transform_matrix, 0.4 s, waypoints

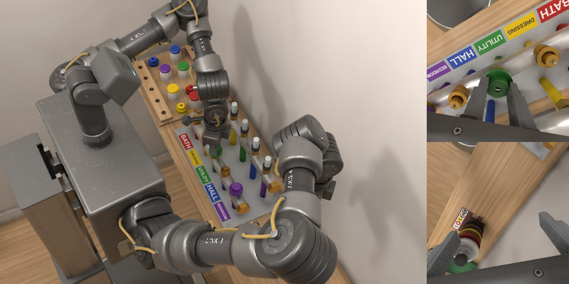R 404 -335 387, 0 0 -100, 76 65 0, 110. L 392 69 138, 0 0 -100, 72 69 0, 26. Base. Camera -54 -722 1422, 28 51 -81, 87 -50 -1
right matrix: -0.647 0.763 -0.001 0.404 0.763 0.647 -0.001 -0.335 0.000 -0.002 -1.000 0.387; gripper: 0.110
left matrix: -0.692 0.722 0.003 0.392 0.722 0.692 -0.004 0.069 -0.004 -0.001 -1.000 0.138; gripper: 0.026
base: 0.000 0.000 0.000

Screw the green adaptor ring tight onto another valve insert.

right matrix: -0.647 0.763 -0.002 0.405 0.763 0.646 -0.002 -0.335 0.000 -0.003 -1.000 0.387
left matrix: -0.692 0.722 -0.003 0.392 0.722 0.692 -0.004 0.069 -0.001 -0.005 -1.000 0.145; gripper: 0.015
